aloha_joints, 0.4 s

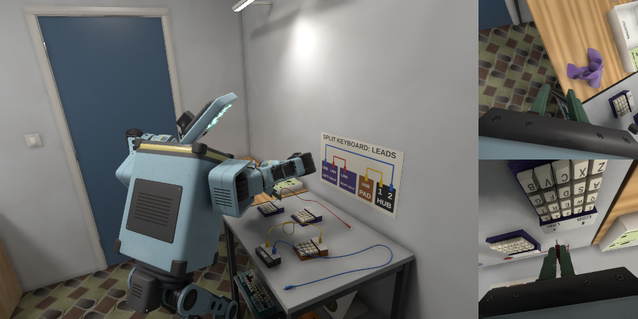R joints 121 36 -115 119 46 -97 131, 518 -244 88, 52 -48 -71, 67 75 -1, 9. L joints 148 55 -117 144 -108 71 -72, 413 204 192, 45 -6 -89, 25 -95 19, 34. Torso joints 399. Base. Camera -697 -711 738, 82 48 -31, 48 -88 -7
[2.591, 0.962, -2.049, 2.507, -1.888, 1.236, -1.251, 0.31, 2.106, 0.621, -2.015, 2.073, 0.800, -1.700, 2.278, 0.08, 0.399, 0.000, 0.000, 0.000]

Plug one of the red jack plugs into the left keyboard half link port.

[2.591, 0.962, -2.048, 2.507, -1.888, 1.236, -1.251, 0.31, 2.090, 0.621, -2.017, 2.075, 0.786, -1.696, 2.291, 0.00, 0.399, 0.000, 0.000, 0.000]
